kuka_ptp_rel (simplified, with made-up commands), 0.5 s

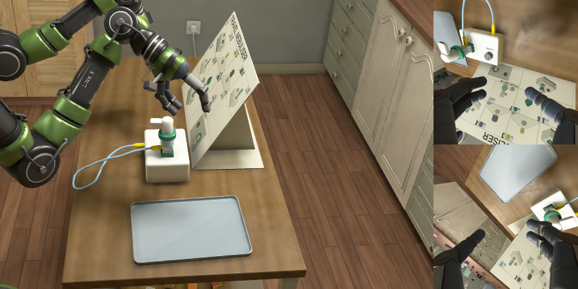R joints -9 17 119 -55 -95 -127, 591 -270 281, 34 -25 -91, -34 87 -36, 70, tips 0 -44 146, 12 43 146, -12 42 146. L joints -17 35 89 -20 -102 -100, 681 27 235, 17 -41 -90, 46 84 -29, 61, tips 0 39 137, 12 -38 139, -12 -38 139. Torso joints 642. Base. Camera -55 -1148 980, 52 62 -59, 79 -61 6

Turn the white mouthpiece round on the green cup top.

END
